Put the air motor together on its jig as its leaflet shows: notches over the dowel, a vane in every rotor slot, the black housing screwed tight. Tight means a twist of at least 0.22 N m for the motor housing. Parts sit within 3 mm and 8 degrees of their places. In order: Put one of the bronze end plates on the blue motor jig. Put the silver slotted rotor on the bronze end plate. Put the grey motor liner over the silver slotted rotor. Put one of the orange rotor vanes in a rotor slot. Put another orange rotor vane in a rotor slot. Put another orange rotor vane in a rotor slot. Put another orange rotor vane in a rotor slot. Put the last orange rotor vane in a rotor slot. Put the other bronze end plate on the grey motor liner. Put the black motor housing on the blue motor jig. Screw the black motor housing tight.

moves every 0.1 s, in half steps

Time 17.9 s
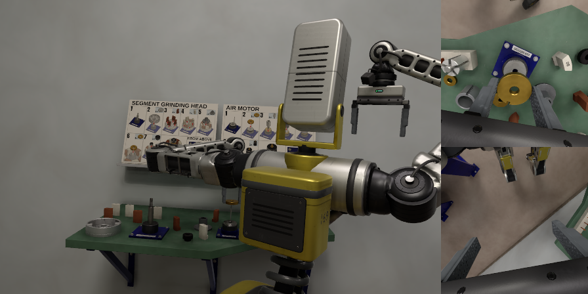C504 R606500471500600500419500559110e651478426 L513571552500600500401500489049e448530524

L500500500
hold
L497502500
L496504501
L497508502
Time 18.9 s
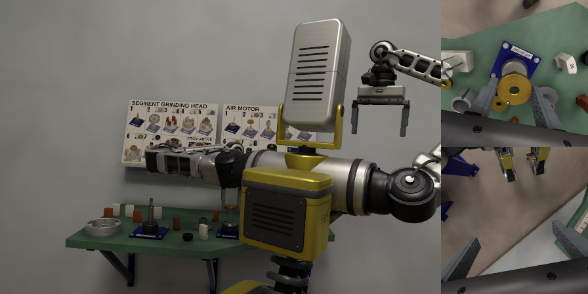C504 R606500471500600500419500559110e651478426 L513577553500600500401500488049e447531523

L500536500
L501542502
L501542502
L500536500
L500526500
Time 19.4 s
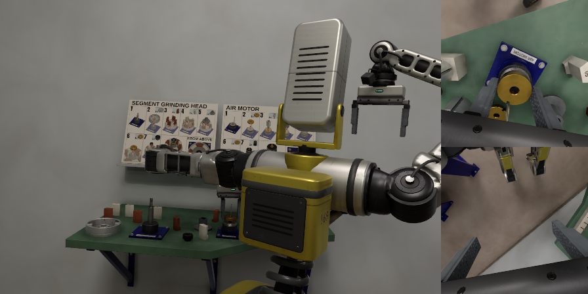C504 R606500471500600500419500559110e651478426 L513588553500600500401500488049e447531523

L500516500
L500510500
L500506500
hold
hold
L500500500500500500511
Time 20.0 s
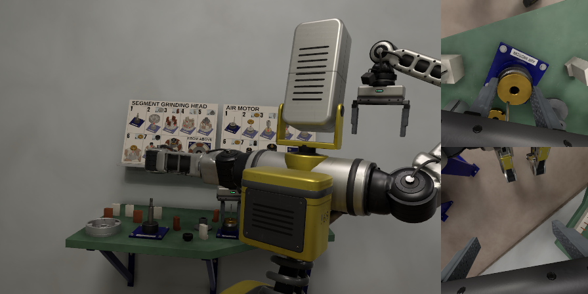C504 R606500471500600500419500559110e651478426 L513590553500600500401500488049e447531523

hold
hold
hold
L499488498
L499464496
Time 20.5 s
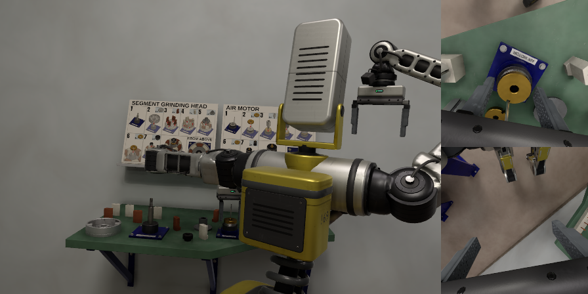C504 R606500471500600500419500559110e651478426 L513588553500600500401500488060e447531523

L509444486500504500500
L527434470500512500500
L551448478501518502500
L575474507500518500500
L590496531498514501488e577452575
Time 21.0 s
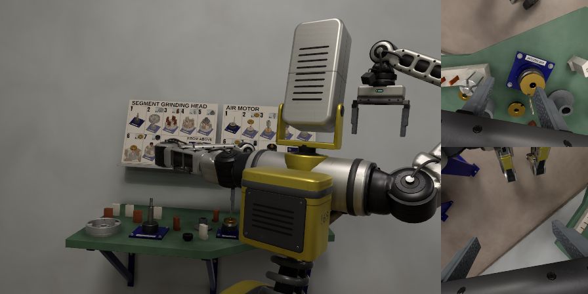C504 R606500471500600500419500559110e651478426 L526576551500600500400500500060e454526531

L594506540500514500500e585448569
L582504537500512500500e576460553
L562504527499510498500
L537504517
L516502508502502499500
